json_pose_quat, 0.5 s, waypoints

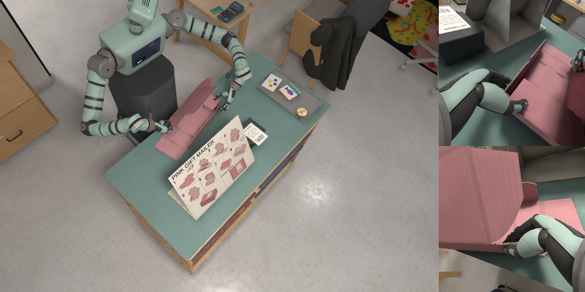R 467 -148 878, -31 81 -50, 90 8 -43, 0, tips 10 34 104, 18 40 104, 3 49 105. L 553 111 894, -62 -56 -56, -79 43 44, 47, tips 23 -25 104, 18 -88 105, 2 -81 105. Base. Camera 1184 -609 2239, -29 36 -89, 71 70 5
{"right": {"position": [0.467, -0.148, 0.878], "rotation": [0.472, -0.658, -0.562, -0.168], "gripper": 0.000, "thumb": [0.010, 0.034, 0.104], "index": [0.018, 0.040, 0.104], "middle": [0.003, 0.049, 0.105]}, "left": {"position": [0.553, 0.111, 0.894], "rotation": [0.467, 0.532, -0.705, 0.041], "gripper": 0.047, "thumb": [0.023, -0.025, 0.104], "index": [0.018, -0.088, 0.105], "middle": [0.002, -0.081, 0.105]}, "base": [0.000, 0.000, 0.000]}

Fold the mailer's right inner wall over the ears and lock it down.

{"right": {"rotation": [0.473, -0.659, -0.561, -0.165], "thumb": [0.027, 0.070, 0.080], "index": [0.016, 0.025, 0.096], "middle": [0.005, 0.032, 0.095]}, "left": {"position": [0.551, 0.119, 0.892], "rotation": [0.454, 0.524, -0.719, 0.050], "gripper": 0.044, "thumb": [0.020, -0.026, 0.104], "middle": [0.003, -0.077, 0.106]}}
